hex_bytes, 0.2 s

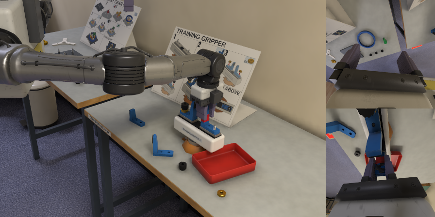R 144 598 1038, 0 100 -1, 79 0 62, 21. L -140 404 1626, 0 100 0, 6 0 -100, 94. Base. Camera 745, 1 49 87, 100 -2 0

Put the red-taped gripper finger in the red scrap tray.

7FF7FF74E800800800E3F800800800800800800000800800800
